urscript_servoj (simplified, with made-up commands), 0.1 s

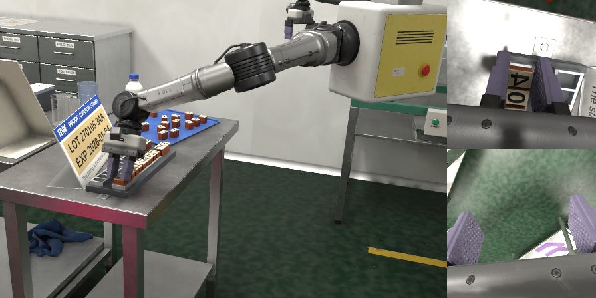R joints 101 27 -89 88 100 -97 62, 561 -108 301, 0 0 -100, 0 -100 0, 94. L joints 92 118 -116 81 66 -70 -74, 55 840 56, -30 32 -90, 74 68 0, 26. Torso joints 338. Base. Camera -1077 1242 572, 80 -50 -35, -51 -86 5
right: servoj([1.7708, 0.4736, -1.5503, 1.5364, 1.7454, -1.6878, 1.0749])
right: rq_move(0)
left: servoj([1.5971, 2.0591, -2.0212, 1.4140, 1.1490, -1.2293, -1.2989])
left: rq_move(184)
set_torso([0.338])
set_base([0.000, 0.000, 0.0000])

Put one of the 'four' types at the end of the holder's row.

right: servoj([1.7716, 0.4740, -1.5501, 1.5356, 1.7457, -1.6889, 1.0739])
left: servoj([1.5987, 2.0570, -2.0271, 1.4115, 1.1494, -1.2250, -1.2973])
left: rq_move(143)
set_base([0.000, 0.000, 0.0001])
